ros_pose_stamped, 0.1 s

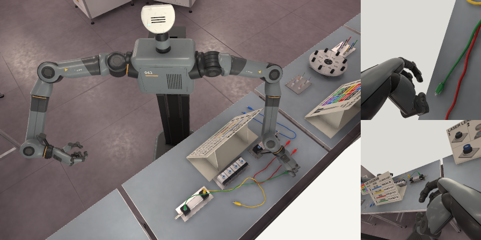R 429 -368 293, -64 63 -44, 75 62 -22, 12, tips 17 27 107, 26 66 109, 6 44 75, -13 40 67. L 383 681 51, -9 60 -80, -90 -39 -19, 12, tips 17 -26 108, 26 -67 109, 6 -44 75, -13 -40 66. Base. Camera 893 156 1314, -53 -7 -84, -6 100 -4
right_pose: {position: {x: 0.4295, y: -0.3682, z: 0.2931}, orientation: {x: -0.414, y: -0.741, z: -0.137, w: 0.510}}
right_gripper: {position: 0.0117}
right_thumb: {thumb_x: 0.0174, thumb_y: 0.0266, thumb_z: 0.1075}
right_index: {index_x: 0.0257, index_y: 0.0660, index_z: 0.1093}
right_middle: {middle_x: 0.0056, middle_y: 0.0437, middle_z: 0.0752}
right_ring: {ring_x: -0.0131, ring_y: 0.0401, ring_z: 0.0666}
left_pose: {position: {x: 0.3830, y: 0.6815, z: 0.0513}, orientation: {x: -0.809, y: 0.494, z: 0.206, w: 0.242}}
left_gripper: {position: 0.0124}
left_thumb: {thumb_x: 0.0172, thumb_y: -0.0263, thumb_z: 0.1078}
left_index: {index_x: 0.0257, index_y: -0.0667, index_z: 0.1095}
left_middle: {middle_x: 0.0056, middle_y: -0.0437, middle_z: 0.0746}
left_ring: {ring_x: -0.0131, ring_y: -0.0404, ring_z: 0.0665}
base: {forward: 0.0000, left: 0.0000, turn_left: 0.000}

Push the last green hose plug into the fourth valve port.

right_pose: {position: {x: 0.4294, y: -0.3684, z: 0.2930}, orientation: {x: -0.414, y: -0.741, z: -0.137, w: 0.510}}
right_gripper: {position: 0.0119}
right_thumb: {thumb_x: 0.0174, thumb_y: 0.0265, thumb_z: 0.1075}
right_index: {index_x: 0.0256, index_y: 0.0659, index_z: 0.1093}
right_middle: {middle_x: 0.0056, middle_y: 0.0437, middle_z: 0.0753}
right_ring: {ring_x: -0.0131, ring_y: 0.0401, ring_z: 0.0667}
left_pose: {position: {x: 0.3842, y: 0.6806, z: 0.0452}, orientation: {x: -0.809, y: 0.494, z: 0.206, w: 0.242}}
left_gripper: {position: 0.0129}
left_thumb: {thumb_x: 0.0172, thumb_y: -0.0255, thumb_z: 0.1075}
left_index: {index_x: 0.0259, index_y: -0.0667, index_z: 0.1094}
left_middle: {middle_x: 0.0056, middle_y: -0.0437, middle_z: 0.0747}
left_ring: {ring_x: -0.0133, ring_y: -0.0406, ring_z: 0.0659}
